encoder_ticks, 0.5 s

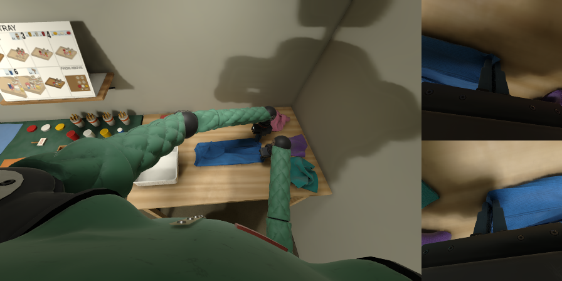R joints 1 0 -2 100 9 -94 -18, 646 -188 796, 12 17 -98, -36 93 12, 6. L joints 53 1 -82 54 63 -83 -107, 768 -143 796, -20 5 -98, 32 -94 -12, 3. Torso joints 932. Base. Camera 130 14 1678, 53 13 -84, 23 -97 0
2060,2043,2029,3190,2153,983,1846,6,2654,2064,1113,2666,2770,1102,834,3,932,0,0,2048

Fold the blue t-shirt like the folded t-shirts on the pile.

2060,2043,2024,3200,2147,976,1850,0,2655,2075,1118,2687,2772,1099,839,0,932,0,0,2048
